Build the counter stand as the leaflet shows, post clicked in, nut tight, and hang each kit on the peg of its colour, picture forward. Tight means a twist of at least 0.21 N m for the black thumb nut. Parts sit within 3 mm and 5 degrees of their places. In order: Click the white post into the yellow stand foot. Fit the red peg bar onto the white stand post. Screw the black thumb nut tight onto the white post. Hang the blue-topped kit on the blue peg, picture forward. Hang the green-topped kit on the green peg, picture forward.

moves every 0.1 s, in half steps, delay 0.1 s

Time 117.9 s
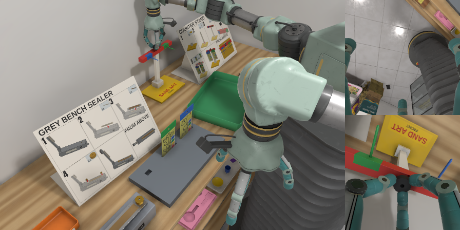C541 R476667559500600500425500434022t500481645i516511646m485509645e544616540 L534624334500600500449500586142t500582647i571459647m429459647e601578310

R506496496500634500500
R506496496500634500500
R506496496500634500500
R506496496498628500500t500510496i487492493m513492493
R508496496498594500500t500503499i495497498m504497498
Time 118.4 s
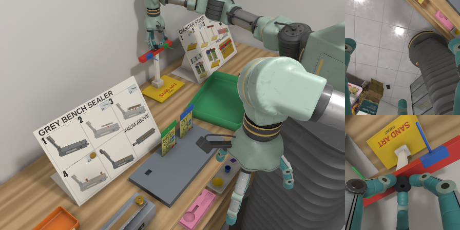C541 R476667559500600501403500524022t500481645i516511646m485509645e544616540 L534624334500600500449500586142t500582647i571459647m429459647e601578310

R508494496498546500500t500499500i501500500m499500500
R506494494500478500500t500498500i501501500m498501500
R506496496500422500500t500499500i499499500m500499500
R506498496500384500500t500498500i500500499m500499499
R504498498500370500500t500496500i503501500m499501499
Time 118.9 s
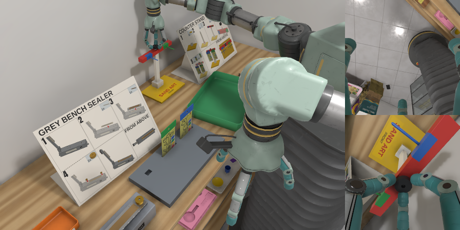C541 R476667559500600500411500545026t500480646i518512646m482511646e544616540 L535624333500600500449500586142t500582647i571459647m429459647e601578310

R504498498500366500500t500494500i506502500m495504499
R502498498500366500500t500495501m495505500
R504498498500366500500m495504501
R504496498500366500500t500498501i502500500m498501501
R506496498500366500500
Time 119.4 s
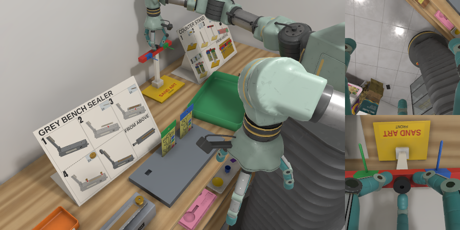C541 R476667559500600500411500454038t500473646i523514646m476514646e544616540 L534624333500600500449500586142t500582647i571459647m429459647e600578310

R506496500500366502500
R506498500500366502500
R504498500500368500500
R504496500500368500500
R504496498500366500500t500501500
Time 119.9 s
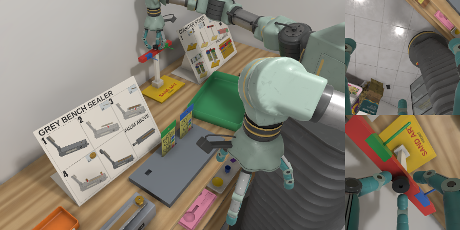C541 R476667559500600500487500401040t500472647i524514646m476514647e545616540 L535624334500600500449500586142t500582647i571459647m429459647e600578310

R504496498500366500500t500504499i496498499m505497499
R504498498500366500500t500503500i498499500m503498500
R504498498500366500500t500503499i497498499m503498499
R504496498500374502500t500507498i492495497m508495497
R504496498500408502500t500504501i497498501m503498501
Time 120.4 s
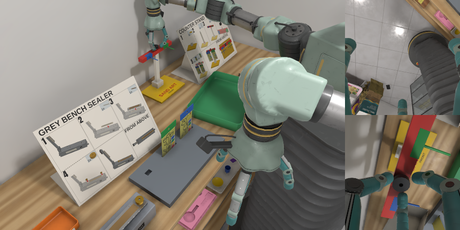C541 R476667559500600500573500432033t500476646i521512646m479512646e544616540 L535624334500600500449500586142t500582647i571459647m429459647e600578310

Rt500498501m502499501
Ri504502502m501499502
Rt500502499i499500500m501500500
Rt500510497i491495496m508495496
Rt500515495i484491492m514492492
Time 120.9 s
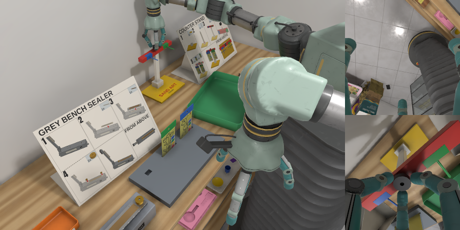C541 R476667559500600500594500466029t500476647i520511647m483510647e544616540 L535624334500600500449500586142t500582647i571459647m429459647e600578310

Rt500516493i482489490m516490490
Rm514492491
R506496500m514492492
hold
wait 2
R506496500500542500500
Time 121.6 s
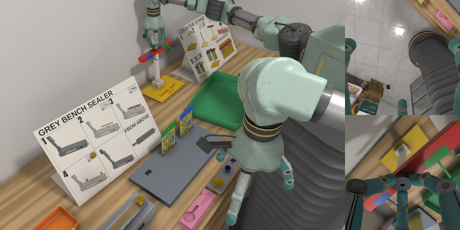C541 R476667559500600500594500466021t500481646i517510646m486508645e544616540 L534624334500600500449500586142t500582647i571459647m429459647e600578310

R506496500500586500500
R506496500500618500500
R506496500500630500500
R506496500500634500500
R508496500500634500500i484489490m515494492
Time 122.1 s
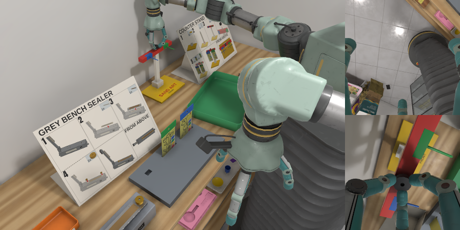C541 R476667559500600500555500417021t500480646i516510646m486508645e544616540 L534624334500600500449500586142t500582647i571459647m429459647e600578310

R508496500500634500500
R508496498500634500500
R508496498500636500500
R510496497500636500500
R510496497498634500500
